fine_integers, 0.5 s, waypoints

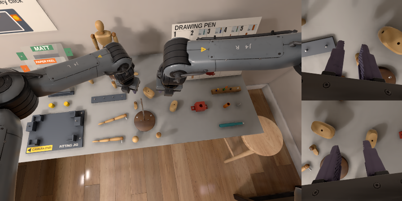R 484 -104 948, 20 -3 -98, -16 -99 -1, 41. L 545 56 858, 10 -4 -99, -38 -93 0, 28. Base. Camera 215 -6 1531, 36 -4 -93, -11 -99 0
48376,-10435,94845,31055,-2513,3148,4054,54503,5637,85838,30566,-5985,1583,2825,0,0,0

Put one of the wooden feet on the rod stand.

48331,-6954,92521,29404,-11561,-491,4054,55763,5873,85749,31174,3503,-223,2825,-52,-46,0
